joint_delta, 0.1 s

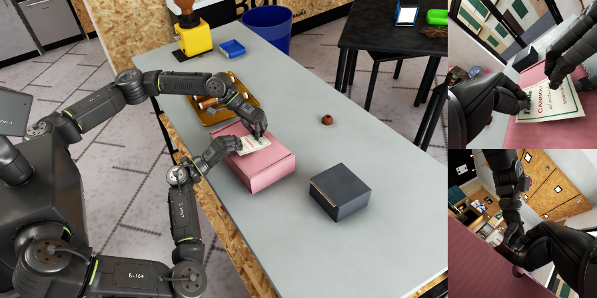R joints 51 17 -72 105 -44 -68 80, 590 46 98, 90 13 -42, 42 6 91, 14, tips 13 24 104, 18 51 106, 3 51 104, -10 48 102, -23 50 92. L joints 92 29 -91 66 111 -45 -26, 667 63 86, 12 -17 -98, -55 81 -21, 0, tips 12 -38 103, 18 -43 106, 4 -41 104, -11 -43 102, -23 -44 91. Torso joints 611. Base. Camera 379 -653 812, 17 69 -70, 92 -36 -13

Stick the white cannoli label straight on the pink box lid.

R500503502510505495493508t499494500i500503500m500502501r500507500l500505500 L495498499497500502497500t502489495i499509497m500503499r500500500l500500500 B500500500
